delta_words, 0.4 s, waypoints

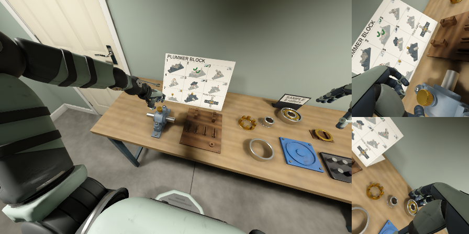R 441 254 219, 0 100 0, 25 0 97, 81, tips 13 -10 103, 18 89 104, 3 90 105, -11 90 102. L -90 444 424, 1 100 -1, -61 -1 -79, 27, tips 13 -12 91, 13 -67 91, 5 -36 62, -8 -34 55. Base. Head 14 52. Camera 597, 0 79 62, 100 0 0

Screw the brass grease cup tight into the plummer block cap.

R near 1 L left 9 up 63 near 35 tipaway 0 open 1t500500500i500500500m500500500r500500499 B500500500
